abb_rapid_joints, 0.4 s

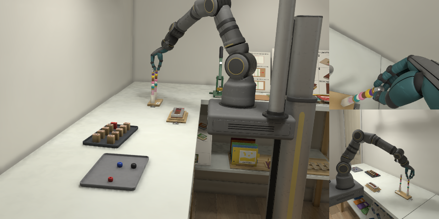R joints 25 21 -26 97 39 34 -46, 442 -332 973, -1 1 -100, 89 -45 -2, 4, tips 11 31 104, 21 46 105, 5 48 105. Torso joints 517. Base. Camera 182 1403 1174, 12 -97 -23, -99 -13 3
MoveAbsJ [24.8,21.2,-25.7,97.4,38.6,34.1,-46.4], vmax, fine, tool0;
g_MoveTo 4.2;
Set_thumb [11.2,30.6,104.2];
Set_index [20.6,46.5,105.2];
Set_middle [4.9,48.3,104.7];
Set_torso [516.8];
Set_base [0.0,0.0,0.0];

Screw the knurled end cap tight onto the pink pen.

MoveAbsJ [-15.2,40.2,-66.6,93.0,16.9,40.6,36.4], vmax, fine, tool0;
g_MoveTo 0.0;
Set_thumb [14.1,43.5,99.3];
Set_index [18.1,39.9,102.6];
Set_middle [4.6,42.8,102.3];
Set_base [0.0,-0.2,0.0];
